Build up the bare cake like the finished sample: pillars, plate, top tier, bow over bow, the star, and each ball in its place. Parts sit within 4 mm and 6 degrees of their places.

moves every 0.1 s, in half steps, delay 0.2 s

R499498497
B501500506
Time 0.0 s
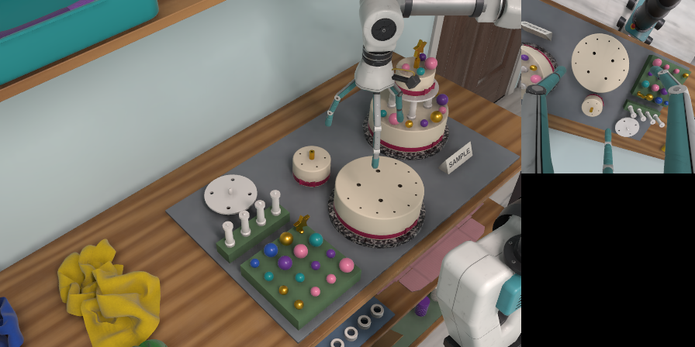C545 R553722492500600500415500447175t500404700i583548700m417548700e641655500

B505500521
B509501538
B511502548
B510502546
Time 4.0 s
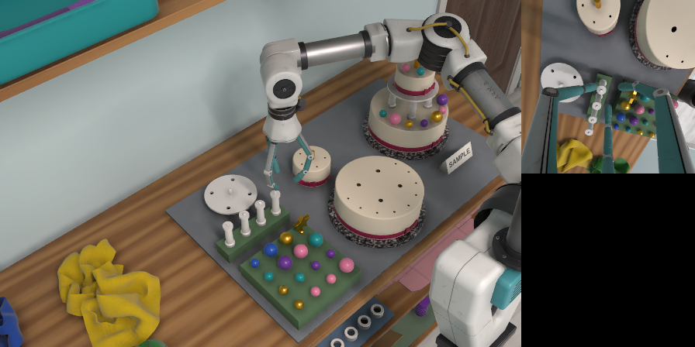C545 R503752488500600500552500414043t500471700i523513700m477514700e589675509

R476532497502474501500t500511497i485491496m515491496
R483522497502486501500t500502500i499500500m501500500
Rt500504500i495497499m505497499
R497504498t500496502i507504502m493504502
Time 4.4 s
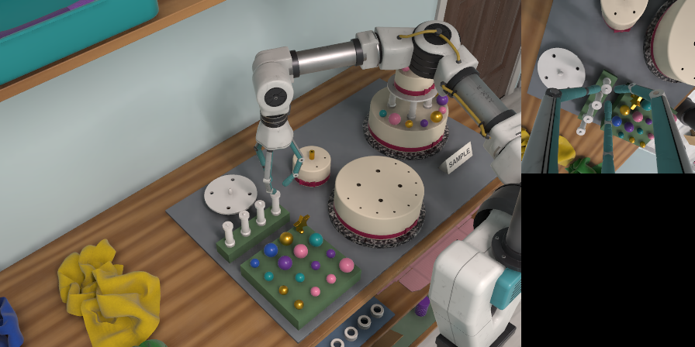C545 R499757488500600500566500425022t500480698i514508697m486508697e586679509

Ri505503501
hold
Rt500499500
hold
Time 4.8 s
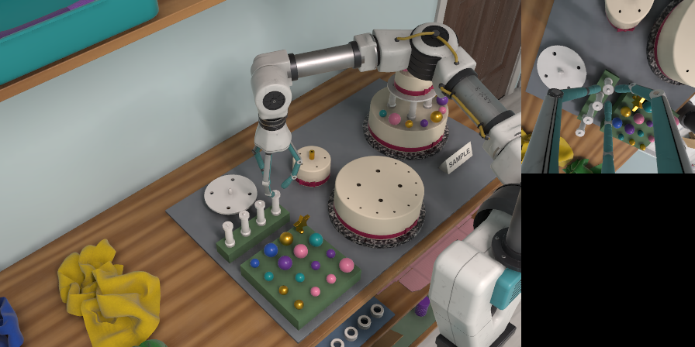C545 R499758488500600500567500425035t500476700i521512699m480512699e585679509

hold
R500496496
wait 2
R500508496
R502520497
R502538497498500499500
R502550497
R500558496
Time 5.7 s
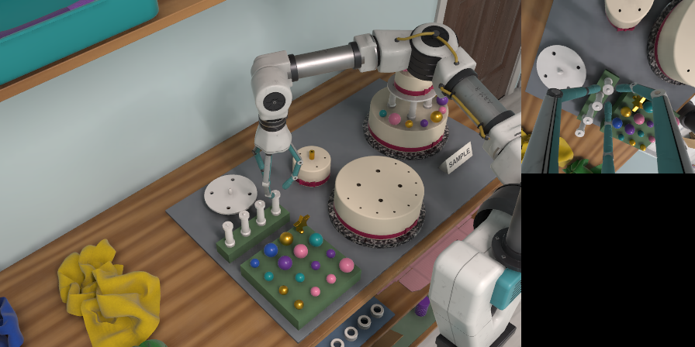C545 R499759488500600500567500425035t500476700i521512699m480512699e585681509

R499562497t500503500i498499500m502499500
R499558497t500503499i497498499m503498499
R499554497t500505498i494496498m506496498
R499542497t500503500i497498500m503498500
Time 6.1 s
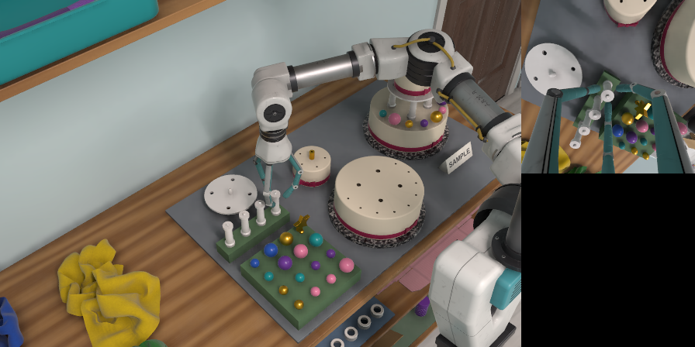C545 R499769487500600499566499425033t500478699i520512699m481511699e585686510

R500530496t500501500i499499500m501499500
R502518497t500503499i496498499m504498499
Rt500499501i501501501m499501501
Rt500502500i497498500m503498500
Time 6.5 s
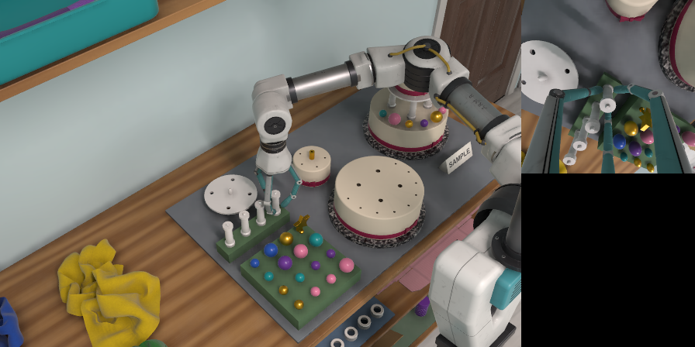C545 R499776487500600499567499425025t500481699i516509699m484509699e584689510

R499498497t500498501i501501501m499501501
Rt500504501i497498501m503498501
Rt500503501i497499501m503499501
Rt500504500i497498500m503498500
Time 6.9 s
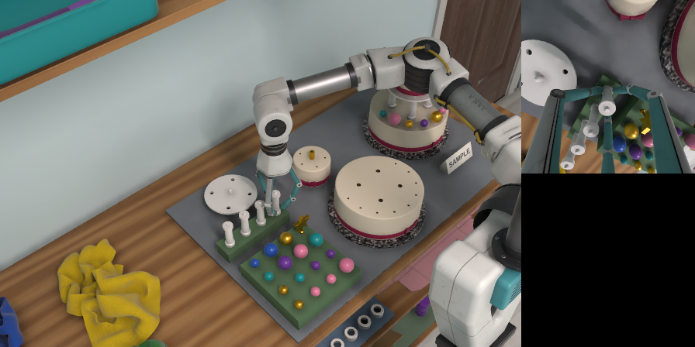C545 R499777487500600499567499425021t500482699i515508699m486508699e584689510

Rt500506500i495497500m505497500
Rt500501500i499499500m501499500
Rt500505498i494496497m506496497
Rt500506497i492495496m508496496
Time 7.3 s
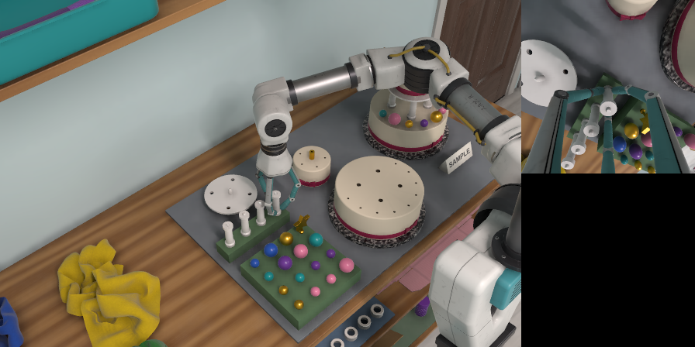C545 R499776487500600499567499425016t500485700i513507700m488507700e584689510

Ri492496497
hold
Ri493496498m507496498
Rt500505499
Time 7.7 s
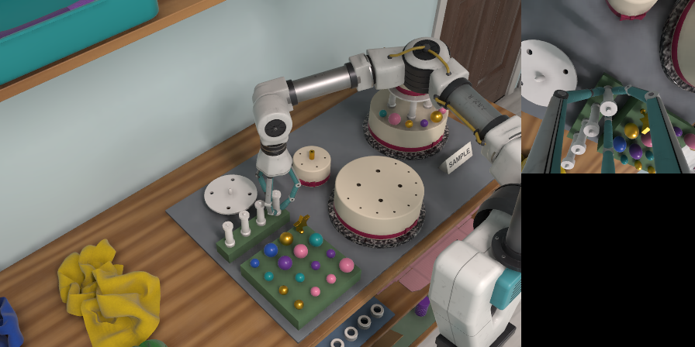C545 R499776487500600499567499425014t500486699i512507699m489506699e584689510

hold
hold
R499486497
R499472497
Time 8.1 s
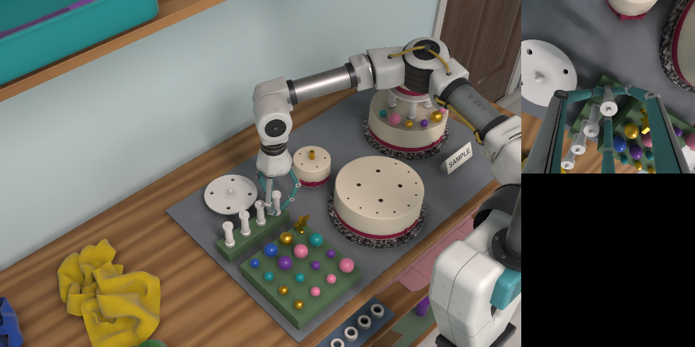C545 R499776487500600499567499425014t500486699i512507700m489506699e584689510

R499454497
R501444498
R513444498
R526448500
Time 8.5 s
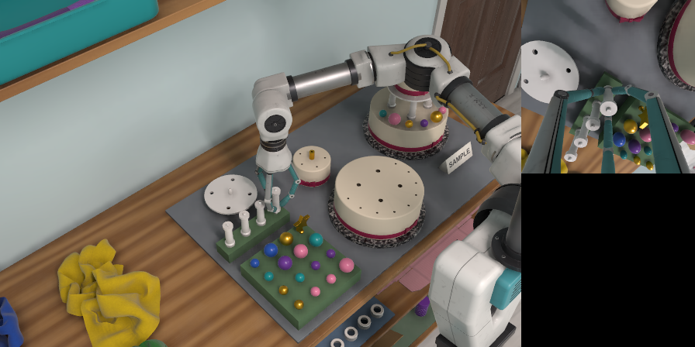C545 R499771487500600499567500425014t500486699i512507700m489506699e585686510

R549452500
R572452502
R596450505e588470525
R615446504e608464526
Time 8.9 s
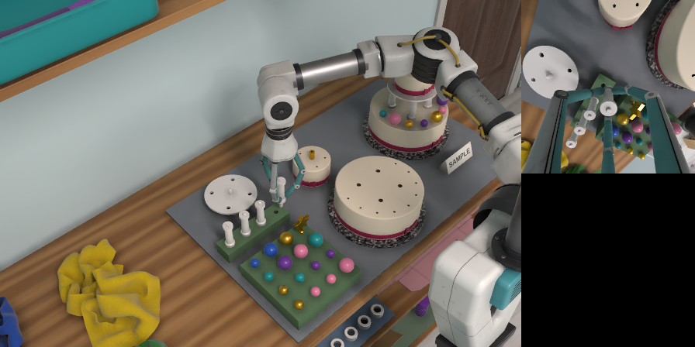C545 R505763488500600500567500425014t500486699i512507700m489506699e591682512

R628444506e621468525
R637448506
R641454507
R644462506
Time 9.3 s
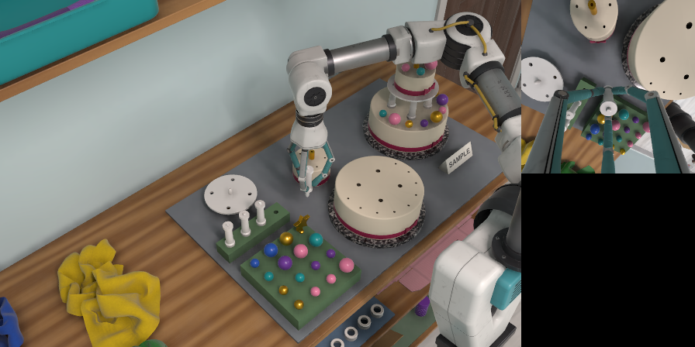C545 R524755489499600500567500425014t500486699i512507700m489506699e610677516

R647472505
R646480507
R646486507
R641490507e650522481
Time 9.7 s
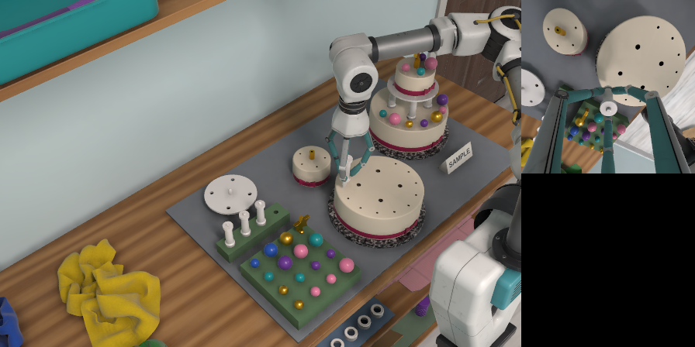C545 R548750491499600500566500425014t500486699i512507700m489506699e633677517

R628494506e638528477
R610498504e619530474
R582502503e592526476
R557506502e565522481
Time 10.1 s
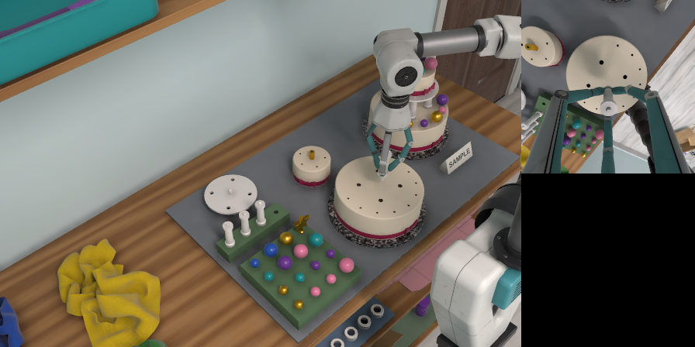C545 R569749492499600500566500425014t500486699i512507700m489506699e655681514

R533504499i492496497m507497497e541514487
Re520512494
hold
hold
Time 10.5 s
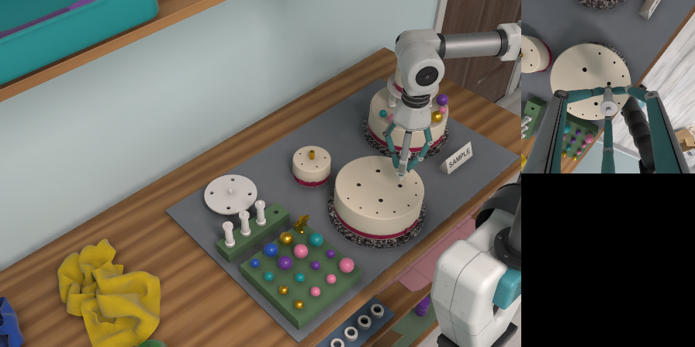C545 R577750493500600499567500425014t500486699i512507699m489507699e663683512

hold
R499508497
R499516497
R499520497
R499520497
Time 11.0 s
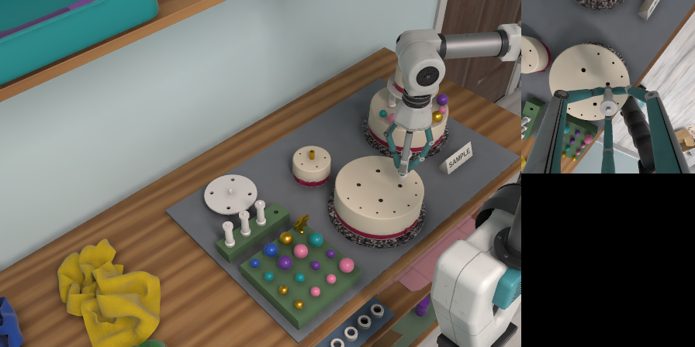C545 R577751493500600499567500425014t500486699i512507699m489507699e663684512

R499518497
R499520497
R499526497
R499532497
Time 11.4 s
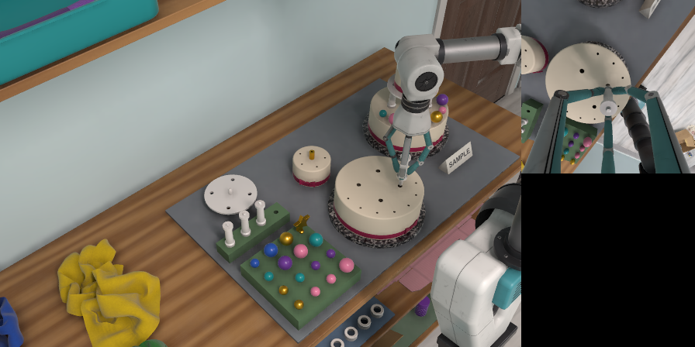C545 R577754493500600499566499425014t500486699i512507699m489507699e663685512

R499532497
R499528497
hold
hold
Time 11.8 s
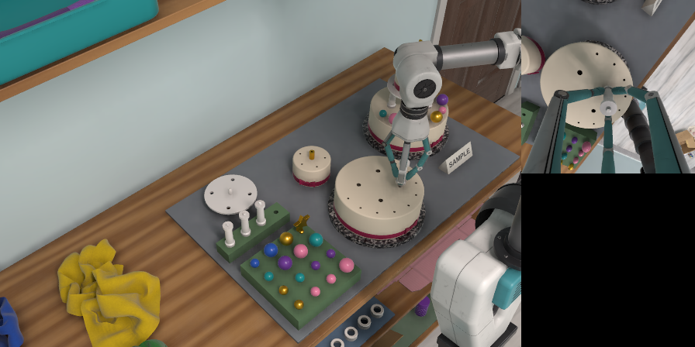C545 R577759493500600499566499425014t500486699i512507699m489507699e663687513

R499502497
hold
hold
hold
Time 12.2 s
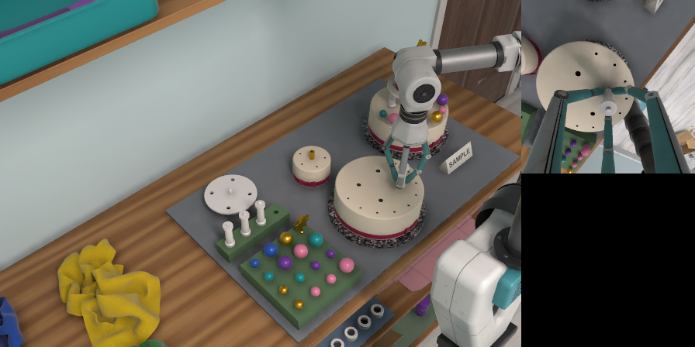C545 R577761493500600499567499425014t500486699i512507699m489507699e663688513

Rt500502499i496498499m504499499
Rt500499500i500500501m501500500
Ri501500500m499500500
Rt500498500i501501500m498501500
Rt500498500i502501499m498501500
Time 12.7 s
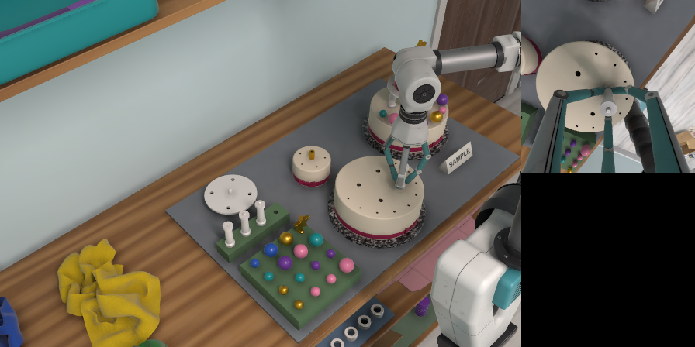C545 R577761493500600499567499425017t500485700i513508700m488507699e663688513

Rt500497500i502502500m498502500
Rt500493500i506503500m493504500
Ri506503500
hold
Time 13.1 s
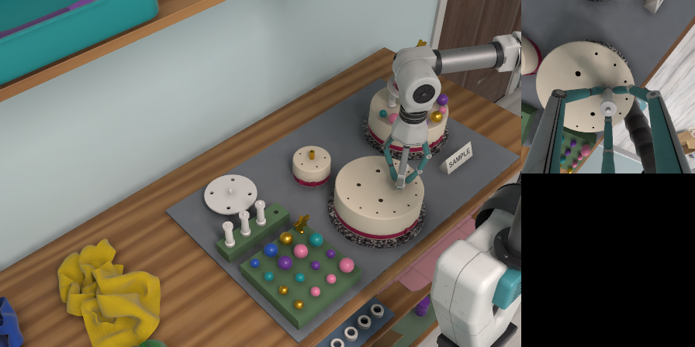C545 R577761493500600499567499425024t500481700i516510700m485509699e663688513

hold
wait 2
R499488497
R499474497
R499454497
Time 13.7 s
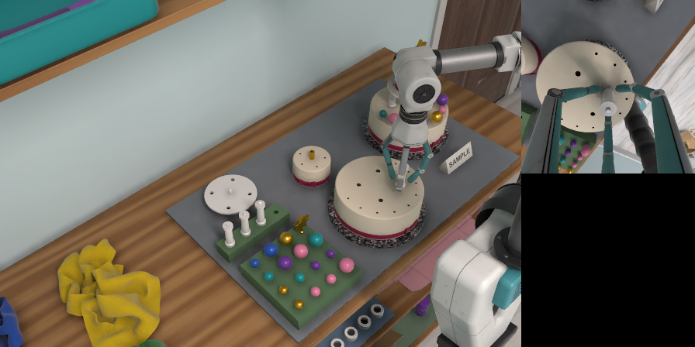C545 R577761493500600499567499425034t500477700i520512700m480512699e663688513

R500436496
R500422496e507476493
R499418497e505470491
R493426496
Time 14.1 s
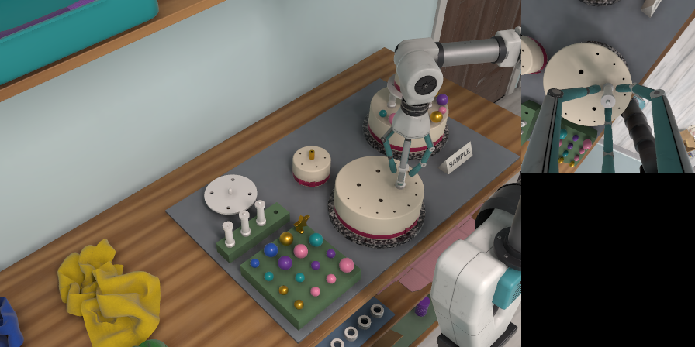C545 R577753493500600499567500425034t500477700i520512700m480512699e663685512

R484442495
R464460490
R442476488
R414490483
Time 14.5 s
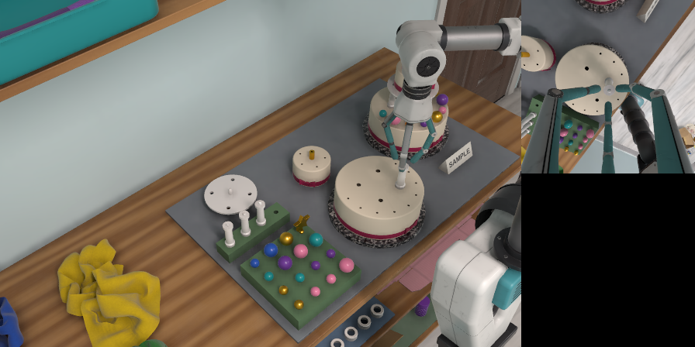C545 R575743493500600499566500425034t500477700i520512700m480512699e660680512

R392502481
R374512477
R361518474502500501500t500499500m499500500e367478515
R357524473e362482507
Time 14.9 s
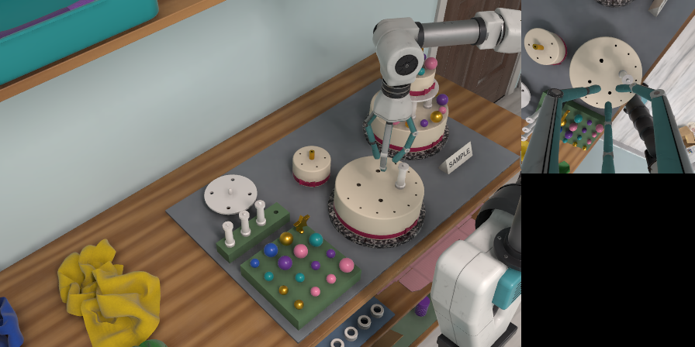C545 R560742491501600499566499425034t500477700i520512700m480512699e643676516

R353526471e357490499
R352530473e359500493
R352530473e360502484
R354530474
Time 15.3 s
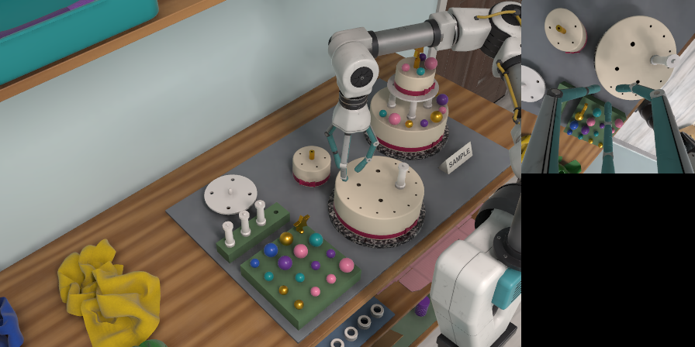C545 R537747487501600500567499425035t500476700i520512700m479512699e619673516

R355528472i501500500
R357528473
R360526473
R372524476
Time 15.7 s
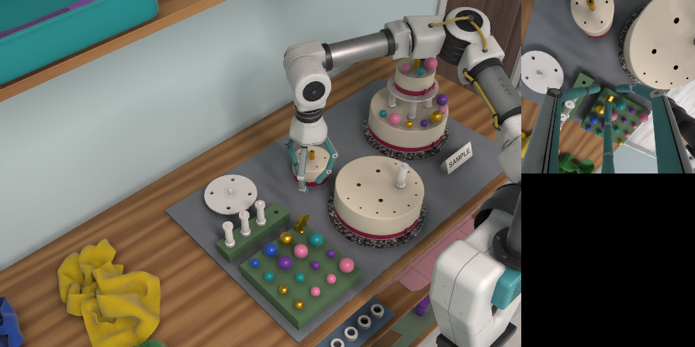C545 R513752483501600500567499425035t500476700i521512700m479512699e596674512

R387520478
R414518483
R440516487
R466512491
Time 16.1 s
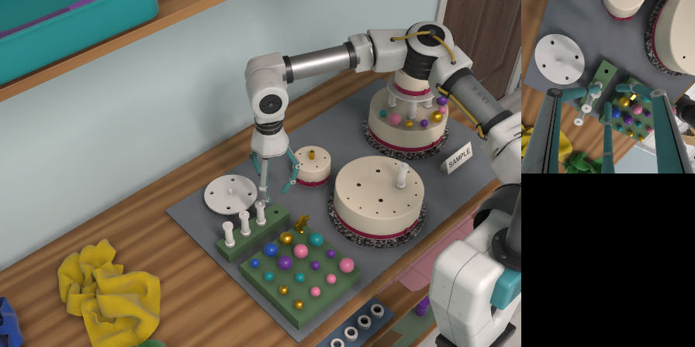C545 R494756480501600500567499425036t500476700i521512700m479512699e579678505

R484506495
hold
hold
hold
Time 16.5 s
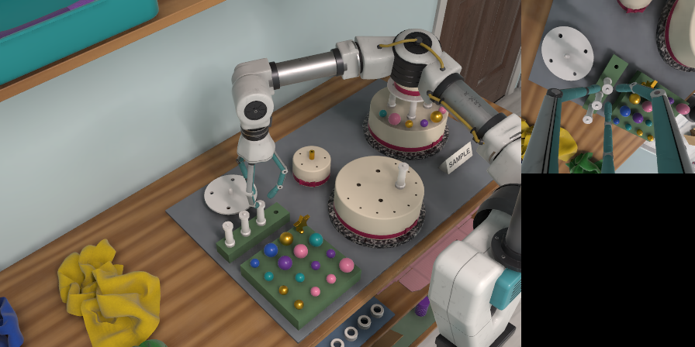C545 R490757479500600500567500425036t500476700i521512700m479512699e575679503

R499510497
R499522497
R499540497
R499550497
R501560498
